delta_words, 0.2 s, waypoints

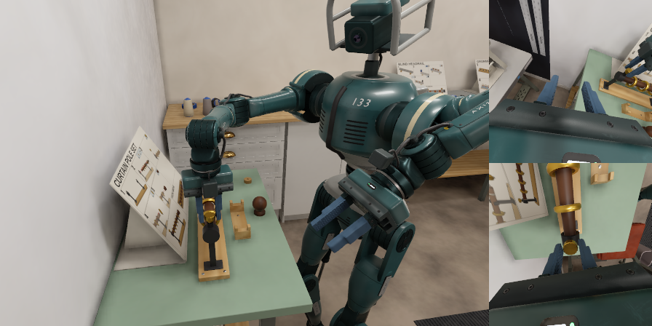R -89 428 600, 0 100 1, 96 0 27, 30. L 138 334 413, -78 58 -23, -29 -2 96, 46. Base. Camera 605, -1 43 90, 100 1 0

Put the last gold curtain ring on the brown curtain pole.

R right 0 tipaway 0 open 6 B500500500
